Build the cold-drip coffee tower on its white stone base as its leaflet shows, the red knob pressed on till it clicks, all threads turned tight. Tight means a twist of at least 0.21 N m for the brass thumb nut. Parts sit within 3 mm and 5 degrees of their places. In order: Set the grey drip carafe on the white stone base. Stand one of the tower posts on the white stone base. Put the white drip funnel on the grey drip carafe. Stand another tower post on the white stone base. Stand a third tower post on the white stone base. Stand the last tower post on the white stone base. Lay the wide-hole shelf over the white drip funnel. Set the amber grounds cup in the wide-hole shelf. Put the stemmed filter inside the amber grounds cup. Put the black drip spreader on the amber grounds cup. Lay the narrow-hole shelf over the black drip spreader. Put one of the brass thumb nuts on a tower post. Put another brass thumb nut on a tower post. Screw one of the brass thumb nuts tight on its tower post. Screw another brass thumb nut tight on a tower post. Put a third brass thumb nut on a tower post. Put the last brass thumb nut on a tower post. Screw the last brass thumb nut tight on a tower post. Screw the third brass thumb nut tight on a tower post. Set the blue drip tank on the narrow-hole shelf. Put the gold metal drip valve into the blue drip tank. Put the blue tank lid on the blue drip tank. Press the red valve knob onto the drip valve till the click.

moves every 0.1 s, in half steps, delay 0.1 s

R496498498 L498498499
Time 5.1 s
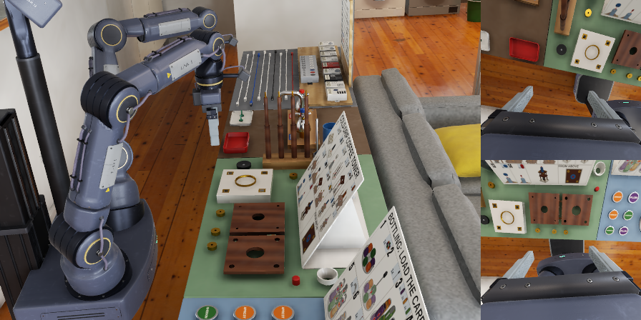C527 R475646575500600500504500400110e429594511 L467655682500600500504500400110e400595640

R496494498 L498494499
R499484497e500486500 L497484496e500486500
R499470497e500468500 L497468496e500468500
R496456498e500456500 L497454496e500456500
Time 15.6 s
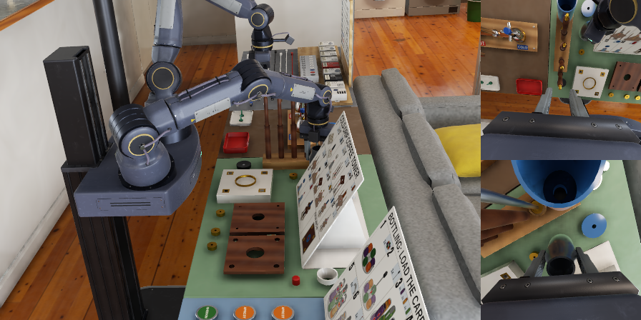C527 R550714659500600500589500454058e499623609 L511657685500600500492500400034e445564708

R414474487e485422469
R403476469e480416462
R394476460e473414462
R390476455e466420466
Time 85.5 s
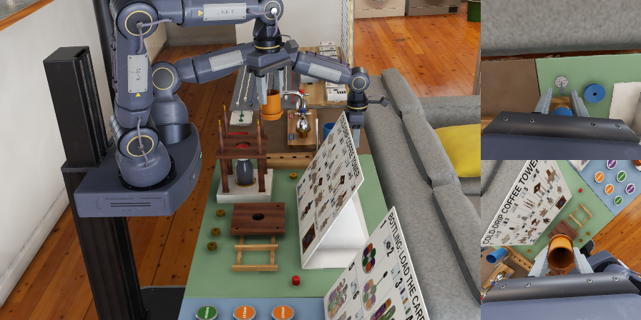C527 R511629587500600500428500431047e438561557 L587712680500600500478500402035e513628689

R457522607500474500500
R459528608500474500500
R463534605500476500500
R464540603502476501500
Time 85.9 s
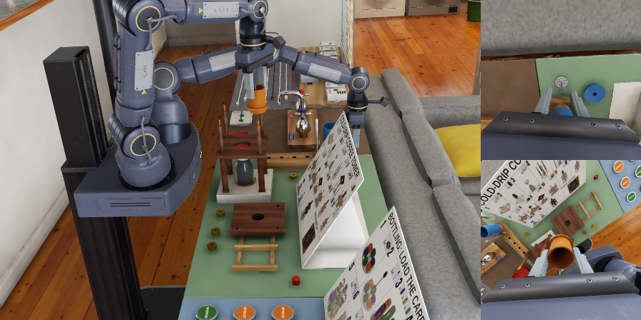C527 R502634609500600499442499419047e441561562 L587712680500600500478500402035e513628689

R466546600502474501500
R467554594503474499500
R470564588501474498500
R474576577500474500500
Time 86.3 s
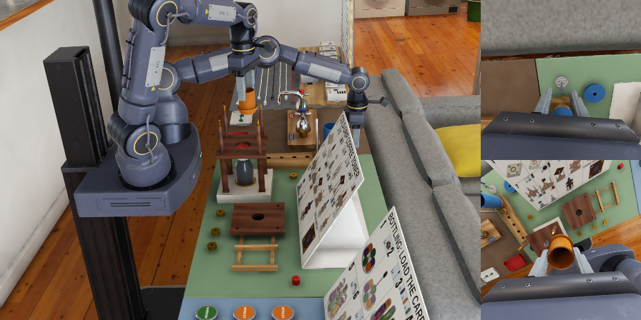C527 R495644630500600500458500409047e448562572 L587712680500600500478500402035e513628689

R476588569502474501500
R482594549503478499500
R487594532501484498500
R494576515
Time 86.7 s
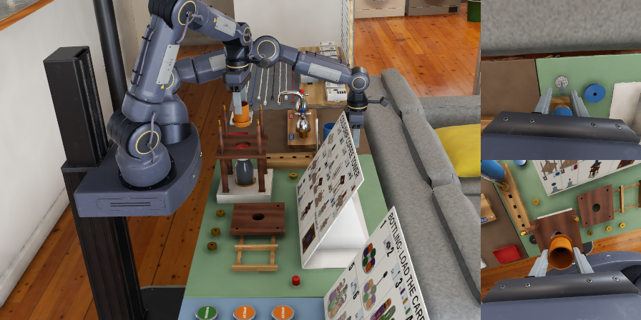C527 R491661644500600500474500403047e457565584 L587712680500600500478500402035e513628689

R497552505500496500500
R497526501
R496510498
R497500496
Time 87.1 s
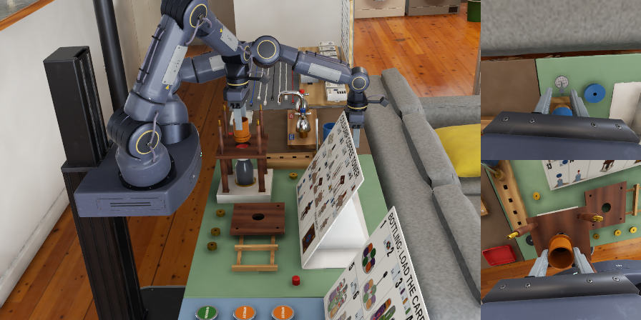C527 R490674647500600499479499402047e462568590 L587712680500600500478500402035e513628689

hold
hold
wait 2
R499500497
hold
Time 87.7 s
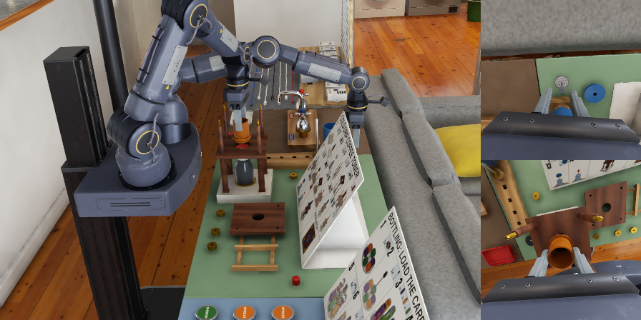C527 R490674647500600500479499402047e462568590 L587712680500600500478500402035e513628689

hold
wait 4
R496508498 L495512497
R496518498 L491522495
R497522496 L490520497
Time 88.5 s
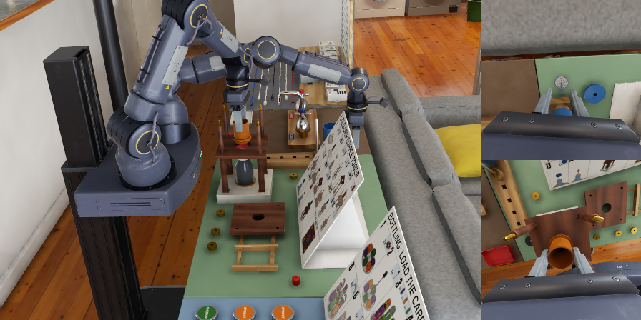C527 R490675646500600499479499402047e463568590 L586714679500600500478500402035e513629689

R499520497 L494508499
R498520499 L496510500
R498518499 L498518499
R496510498 L498516499
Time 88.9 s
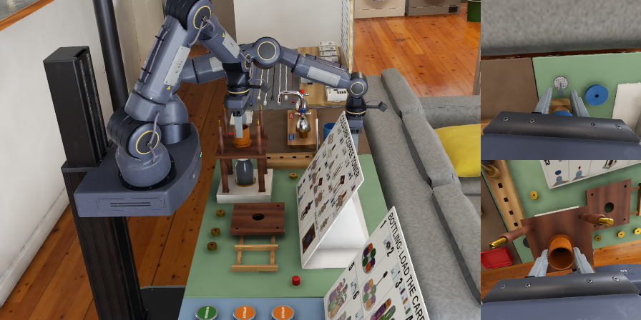C527 R490680646500600499478499402047e465570592 L586717679500600500478500402035e513629690

hold
R496500498
L498496499501500498465
hold
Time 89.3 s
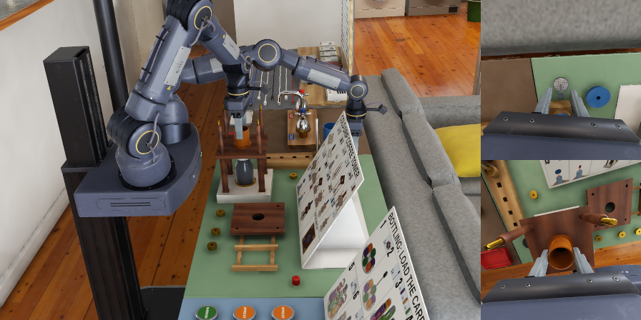C527 R490681646500600500478500402047e465570593 L586719679500600500478500402035e513631689

hold
hold
hold
hold
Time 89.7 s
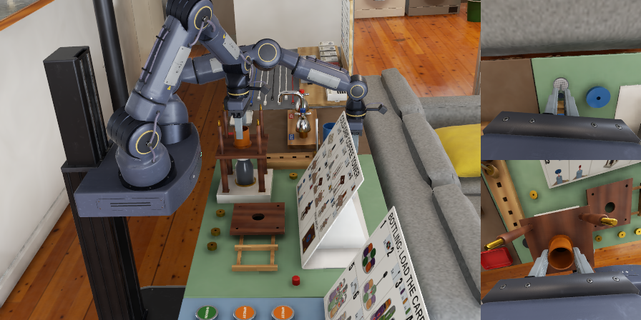C527 R490681646500600500478500402047e465570593 L586719679500600500478500402011e513631689

hold
hold
R498500499501500498514
hold
R498500499500500500500
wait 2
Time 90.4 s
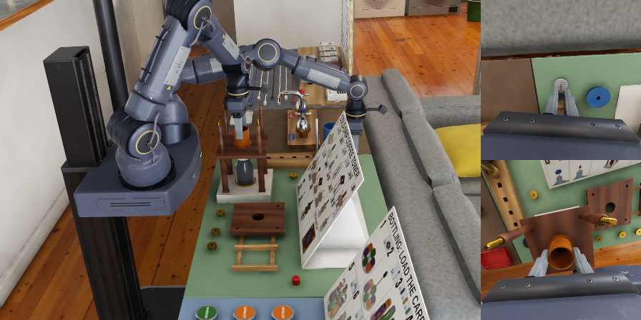C527 R490681646500600500479500402047e465570593 L586719679500600500478500402011e513631689

hold
hold
hold
R496488498 L496486498
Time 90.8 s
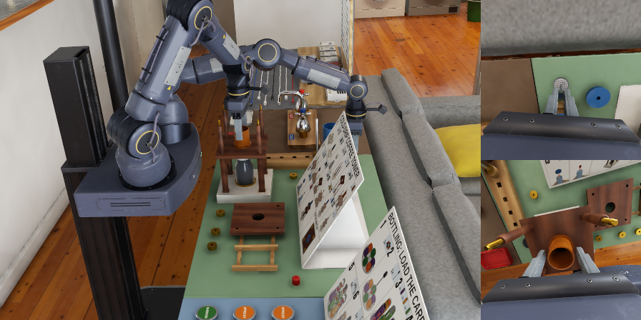C527 R490681646500600500478500402061e465570593 L586719679500600500478500402011e513631689

R496468498 L496468498
R497454496501498498500 L496438498
R499450490500494500500 L496412495
R501452473500482500519 L495392488
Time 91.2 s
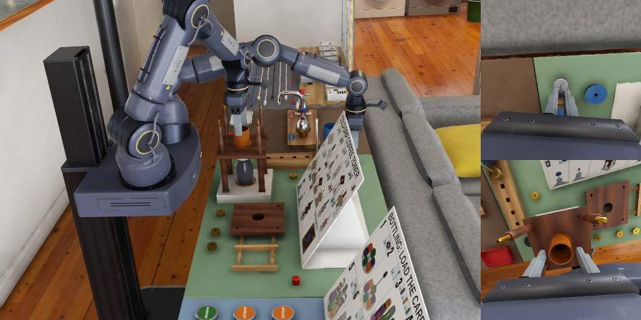C527 R490676646500600500479500402061e463568591 L586713679500600500478500402011e513626690

R504462452500466500500 L492386482
R511480431500448500500 L485384473
R519504417500432500500 L478388465
R529528411500420500500e522512432 L468396455e475438495
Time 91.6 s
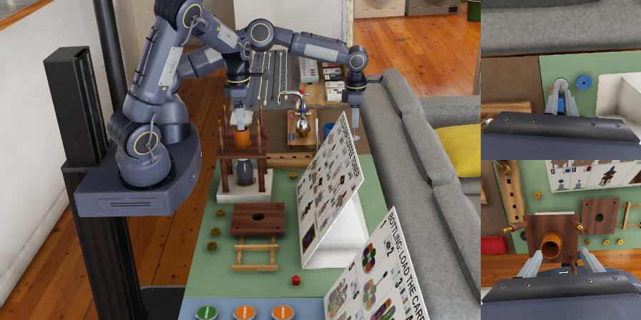C527 R491668638500600500501500400080e460566580 L585691676501600500478500402011e509613689

R535550412500416500500 L454408447e470434497
R539566417500416500500 L436422442
R540576424498418499500 L421436440
R540582431498424499500 L409450441
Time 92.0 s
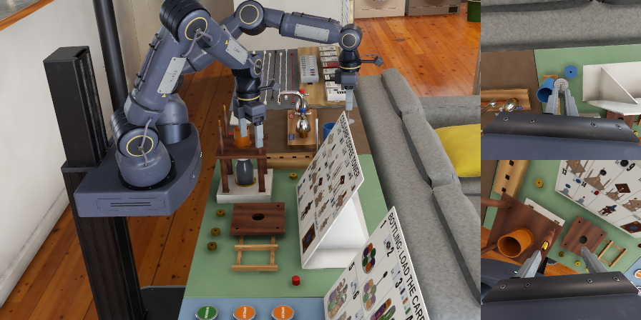C527 R499677620500600501555501417080e466570568 L576672666501600501478501402011e502598689

R538586439498430499500 L402462446
R537594441500432500500 L395472451
R533594445501438498500 L393478457
R527594447501444498500 L388482463
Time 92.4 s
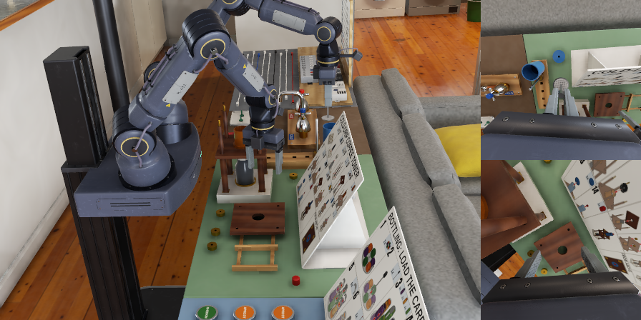C527 R507695607499600500589501455080e477580562 L557664655501600501478501402011e490582689

R520590452499452497500 L386484467
R509576459499466497500 L383486472
R499554470499480497500 L386488478
R494532478 L382488483
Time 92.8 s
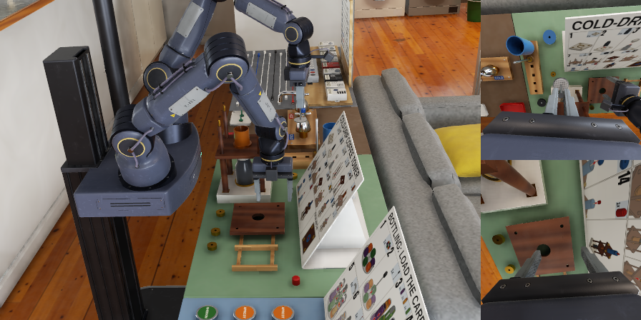C527 R511714597500600500599500488080e487592558 L534661647501600500478501402011e476572692

R493512492500498500500 L384488486
R496502498 L382488490
L386488496
L394492501
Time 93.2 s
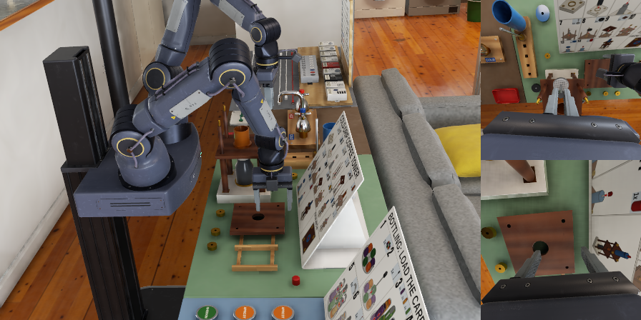C527 R511718594500600500600500492080e489594557 L510658644501600500478500402011e462565695

L412496506
L441506508
L467516507
L486518504
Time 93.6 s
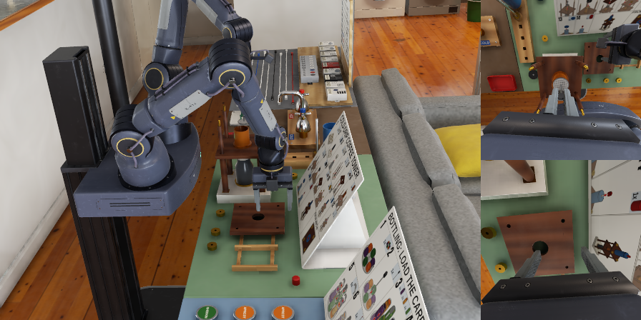C527 R511718594500600500600500491080e489594557 L492658645501600500478500402011e450562700

hold
L497502501
hold
L497498501
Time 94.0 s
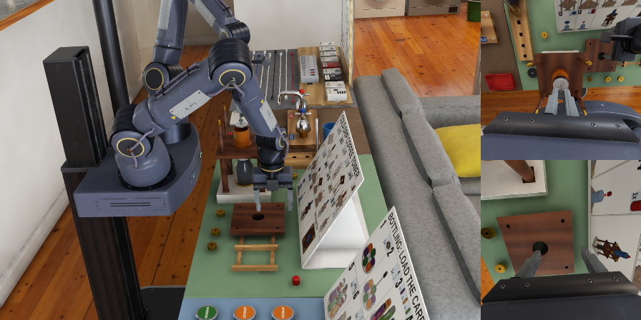C527 R511718594500600500600500491080e489594557 L491660646500600500478500402011e450562700

hold
hold
R499500502 L499498502
hold
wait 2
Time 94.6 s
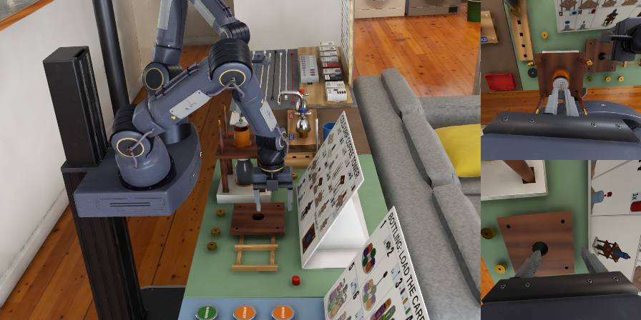C527 R511718594500600500600500491080e489594557 L491660646500600500478500402011e450562700

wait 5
L497500501
hold
hold
hold
L496508500
L495516502
L496520503
L499518502
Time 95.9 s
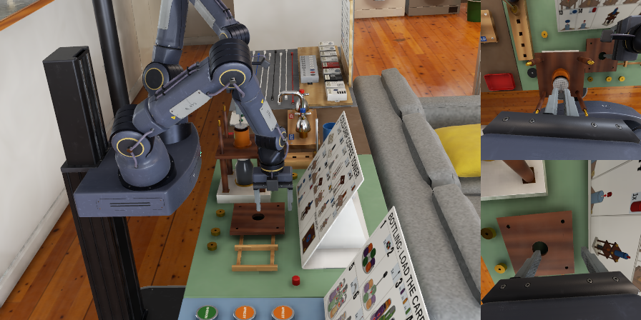C527 R511718594500600500600500491080e489594557 L491662646500600500478500402011e451562699

hold
L498502499
hold
hold
L498520499
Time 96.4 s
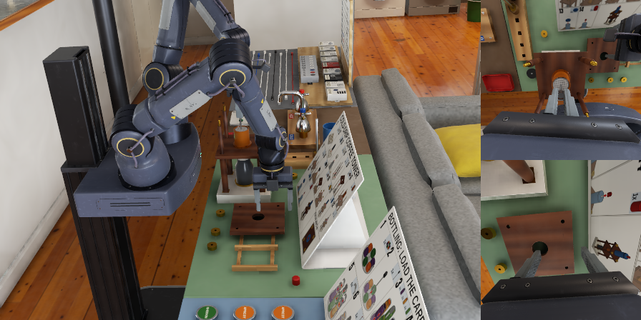C527 R511718594500600500600500491080e489594557 L491665646500600500478500402011e452562699

L497540501
L497558501
L497560501
L497550501
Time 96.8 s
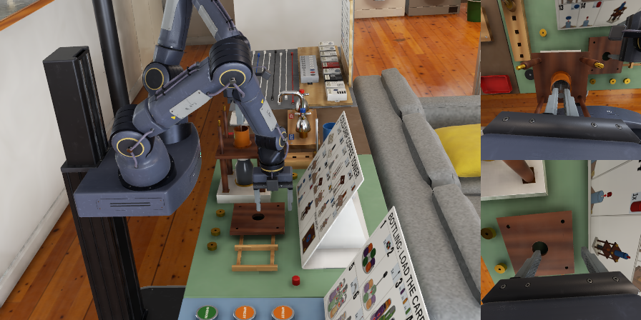C527 R511718594500600500600500491080e489594557 L491672646500600500478500402011e457563696

L497534501
L498514499
L497504501
hold
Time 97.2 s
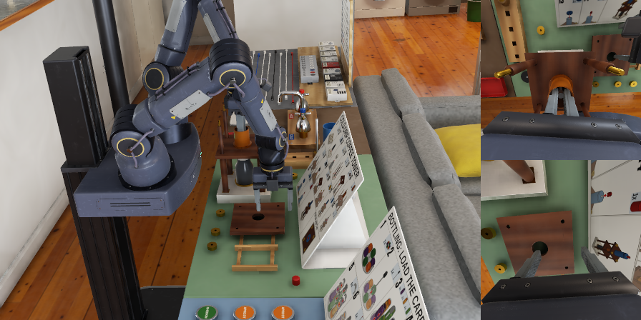C527 R511718594500600500600500491080e489594557 L491680646500600500478500402011e463565693

hold
L497502501500500500510
L497502501500500500505
hold
hold
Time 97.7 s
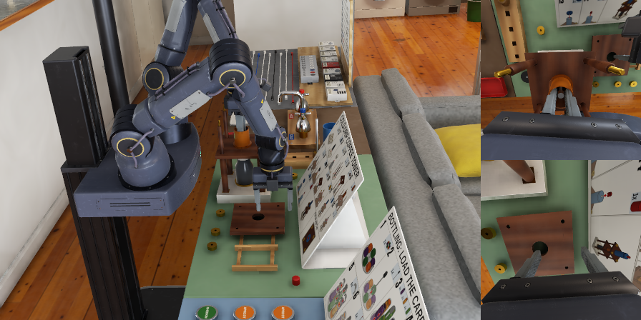C527 R511718594500600500600500491080e489594557 L491680646500600500478500402019e462565693

L498490499500500500495
L498468499
L495448504
L489442512500504500500
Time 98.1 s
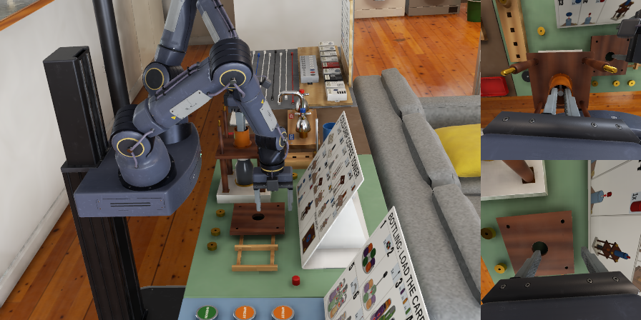C527 R511718594500600500600500491080e489594557 L491676646500600500478500402014e461564694

L478442527500512500540
L463448550500520500540
L449460572500532500540
L440476588502544501540
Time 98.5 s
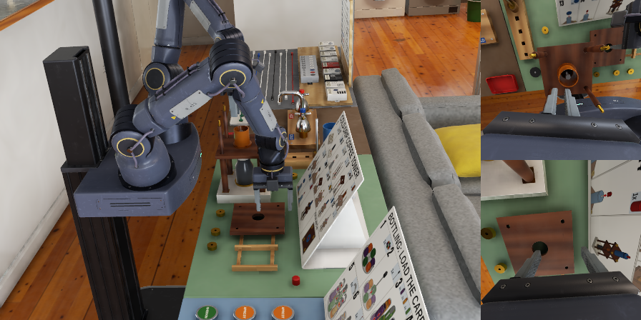C527 R511718594500600500600500491080e489594557 L485665654501600500468500405018e447562702

L442496593502554501540
L451514592501562503533
L465534584501568503500
L484552571502570501500
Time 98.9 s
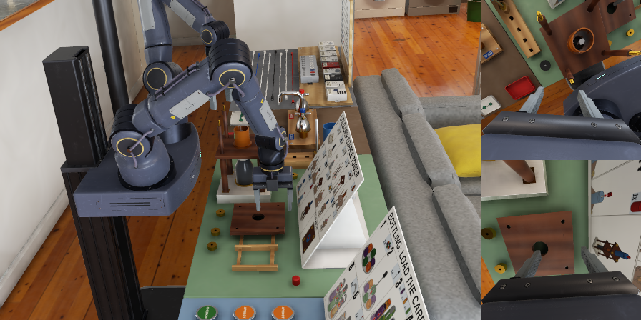C527 R511718594500600500600500491080e489594557 L475665672500600500434500425072e423563710

L503570557500572500500
L520586543500576500500
L532596529503574499500
L541604516503568499500
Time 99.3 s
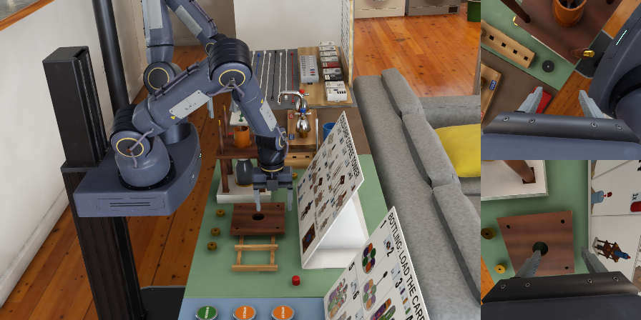C527 R511718594500600500600500491080e489594557 L476680683499600499405499468072e428562709

L545606505501560498500
L547608498499552497500
L540608494499542497500
L533606493501532498500
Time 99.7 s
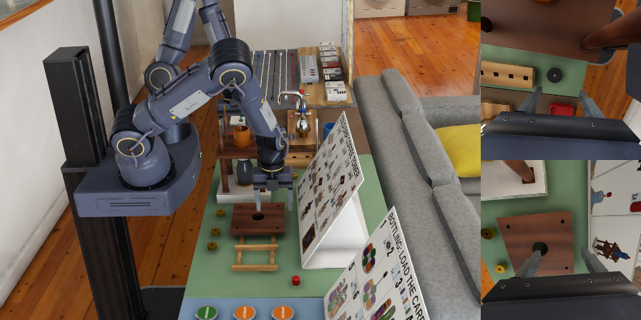C527 R511718594500600500600500491080e489594557 L486702684500600500400500508072e463568704

L522590494500522500500
L508568498500512500500
L500540500501504498500
hold
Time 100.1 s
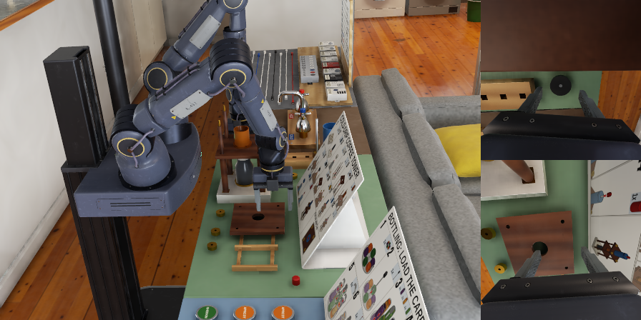C527 R511718594500600500600500491080e489594557 L489719684499600500402499521072e489581685

hold
hold
hold
R497512501 L497512501e514518474
